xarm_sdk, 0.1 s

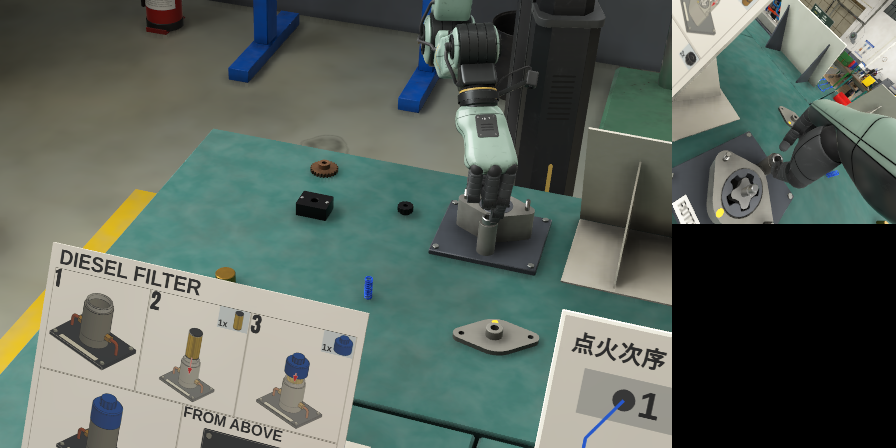R 41 447 96, 0 4 -100, -11 99 4, 10, tips 19 35 149, 21 77 150, 8 52 85, -13 48 77. Base. Camera 312 1957 1099, -1 -82 -57, -100 0 2
arm.set_servo_cartesian([41.1, 447.1, 96.5, 177.6, 0.1, -173.5])
arm.set_gripper_position(74)
arm.move_thumb(19.3, 35.3, 148.6)
arm.move_index(20.6, 77.1, 149.8)
arm.move_middle(8.0, 51.9, 84.6)
arm.move_ring(-13.2, 48.3, 77.5)
base.move(0.0, 0.0, 0.0)

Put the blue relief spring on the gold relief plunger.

arm.set_servo_cartesian([46.4, 449.9, 104.5, 177.6, 0.2, -173.6])
arm.set_gripper_position(94)
arm.move_thumb(19.3, 34.0, 148.6)
arm.move_index(20.5, 78.4, 150.3)
arm.move_middle(8.0, 53.0, 87.9)
arm.move_ring(-13.2, 48.1, 79.3)
